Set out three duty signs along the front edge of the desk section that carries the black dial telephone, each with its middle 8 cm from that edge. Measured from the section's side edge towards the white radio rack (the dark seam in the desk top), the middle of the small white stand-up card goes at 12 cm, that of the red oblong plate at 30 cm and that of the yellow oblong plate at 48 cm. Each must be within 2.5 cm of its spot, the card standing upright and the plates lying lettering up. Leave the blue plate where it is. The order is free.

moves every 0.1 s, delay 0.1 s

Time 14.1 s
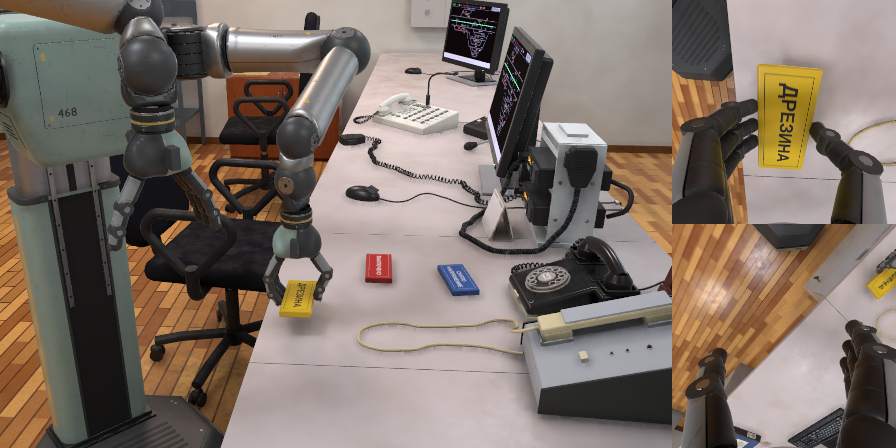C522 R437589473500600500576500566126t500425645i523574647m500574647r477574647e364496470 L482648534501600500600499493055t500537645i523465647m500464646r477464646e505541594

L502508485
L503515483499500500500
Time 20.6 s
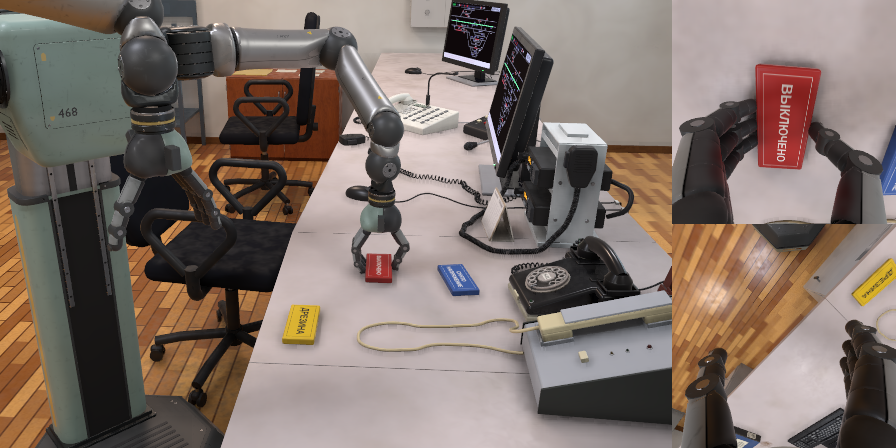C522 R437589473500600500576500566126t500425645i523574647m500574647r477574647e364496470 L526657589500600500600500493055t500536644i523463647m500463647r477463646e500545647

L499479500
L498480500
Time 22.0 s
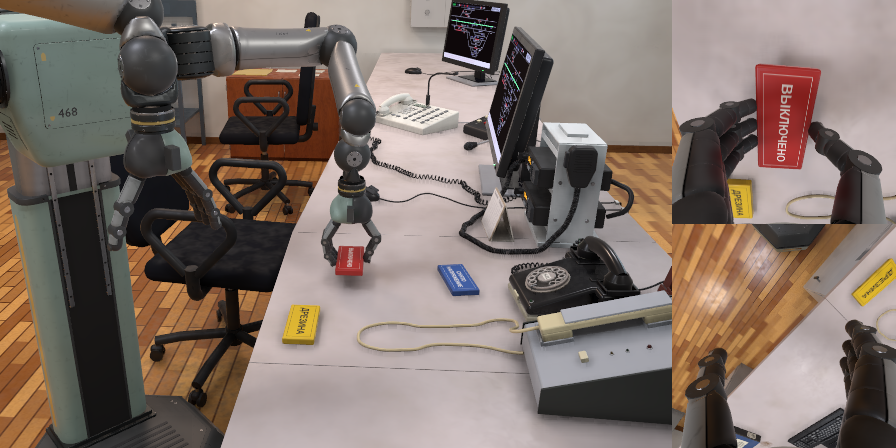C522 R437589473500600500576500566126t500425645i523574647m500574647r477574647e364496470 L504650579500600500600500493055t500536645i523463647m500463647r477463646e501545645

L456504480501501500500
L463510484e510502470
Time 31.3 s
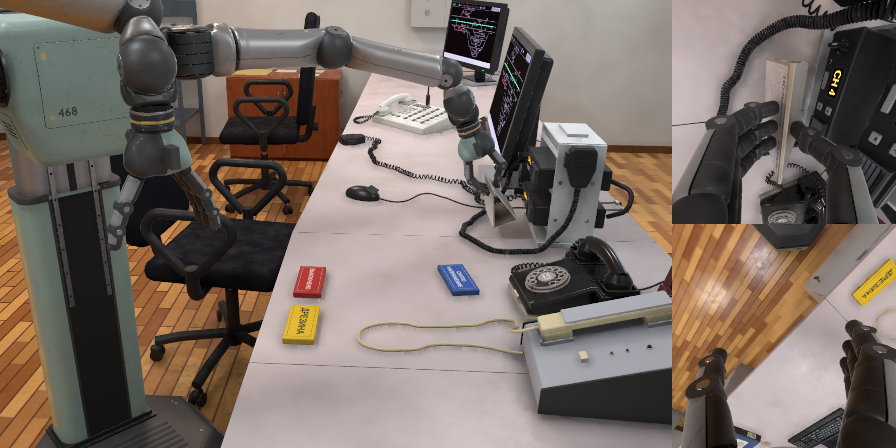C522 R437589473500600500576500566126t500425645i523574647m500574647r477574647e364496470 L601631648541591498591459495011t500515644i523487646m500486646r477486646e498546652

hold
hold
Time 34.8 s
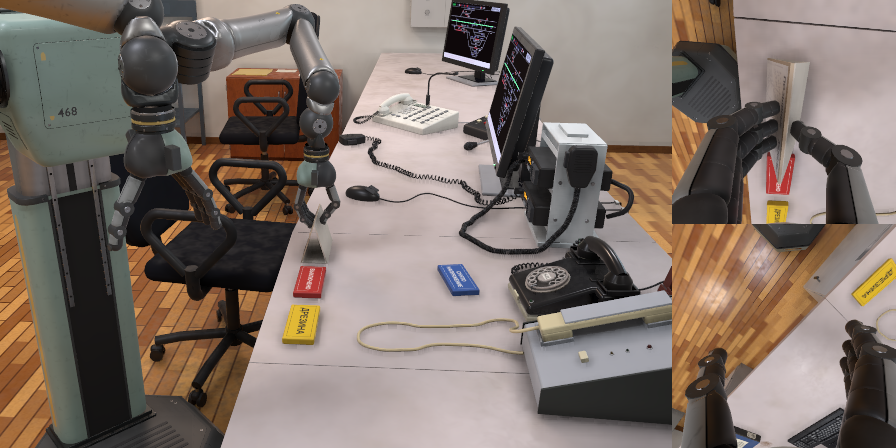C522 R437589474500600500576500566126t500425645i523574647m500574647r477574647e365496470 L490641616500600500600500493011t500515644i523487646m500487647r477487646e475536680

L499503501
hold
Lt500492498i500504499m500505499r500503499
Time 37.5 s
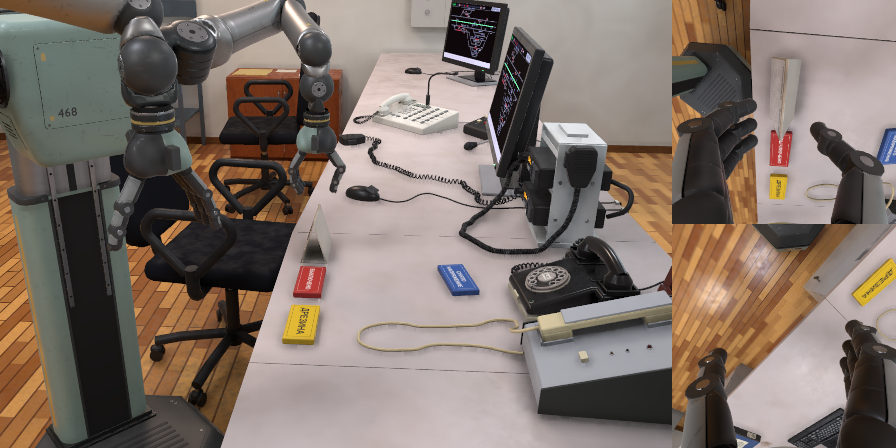C522 R437589473500600500576500566126t500425645i523574647m500574647r477574647e365496470 L490621616500600500600500493060t500539645i523462646m500462647r477462646e469527682

hold
hold
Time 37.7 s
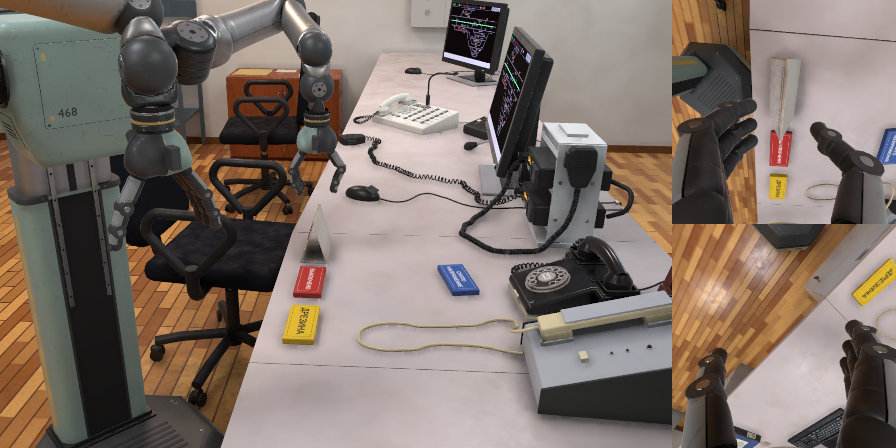C522 R437589473500600500576500566126t500425645i523574647m500574647r477574647e365496470 L490621616500600500600500493060t500539645i523462646m500462647r477462646e469527682

hold
hold
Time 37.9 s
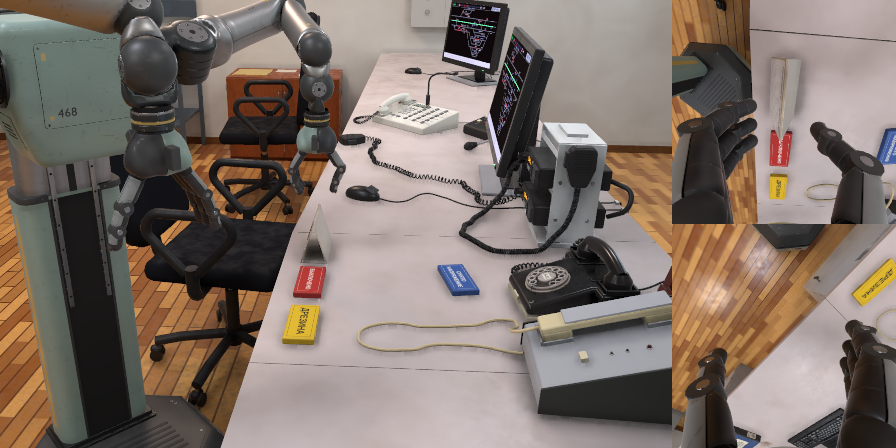C522 R437589473500600500576500566126t500425645i523574647m500574647r477574647e364496470 L490621616500600500600500493060t500539645i523462646m500462647r477462646e469527682

hold
hold
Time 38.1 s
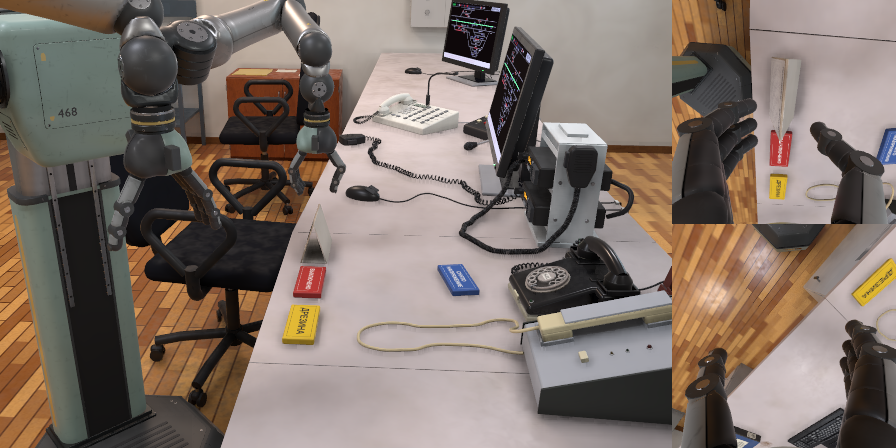C522 R437589473500600500576500566126t500425645i523574647m500574647r477574647e364496470 L490621616500600500600500493060t500539645i523462646m500462647r477462646e469527682

hold
hold
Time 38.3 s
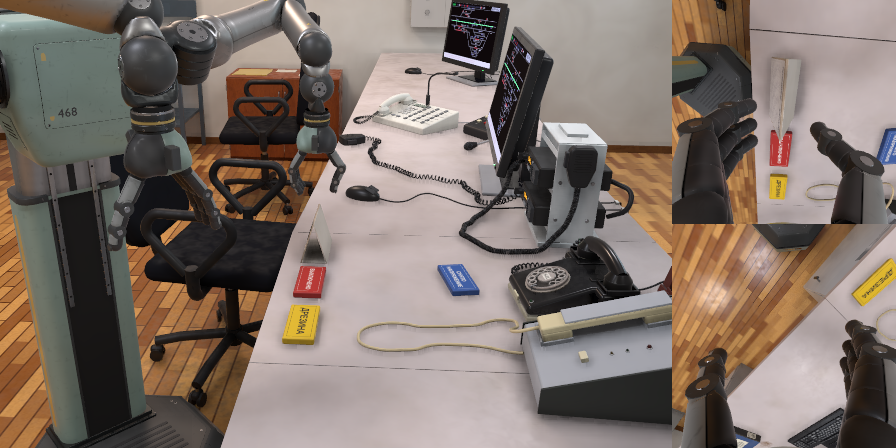C522 R437589473500600500576500566126t500425645i523574647m500574647r477574647e364496470 L490621616500600500600500493060t500539645i523462646m500462647r477462646e469527682

done
